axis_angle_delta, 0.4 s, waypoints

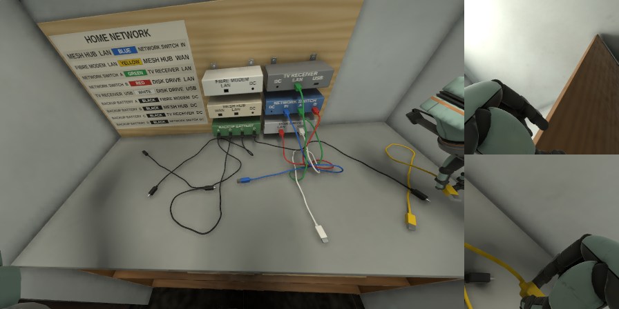R 548 -347 88, -14 1 -99, -2 -100 -1, 3, tips 13 29 104, 14 51 105, 6 37 58. L 535 170 620, 96 -26 12, 29 79 -54, 15, tips 13 -20 104, 13 -59 105, 5 -36 62. Base. Head 17 27. Camera 245 27 415, 67 25 -70, 27 -96 -9

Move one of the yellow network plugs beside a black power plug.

right position: 1.8 -8.2 -4.2; rotation: -0.04 -0.01 1.00 13.1; gripper: 0.0; thumb: 0.1 0.9 -0.3; index: 0.1 -1.0 -0.3; middle: 0.0 0.0 -0.3
left position: 0.1 -0.1 0.0; rotation: -0.45 0.71 0.54 0.1; thumb: 0.1 0.1 0.0; index: 0.0 0.0 0.0; middle: 0.0 0.0 0.0
base: 0.0 0.0 0.0
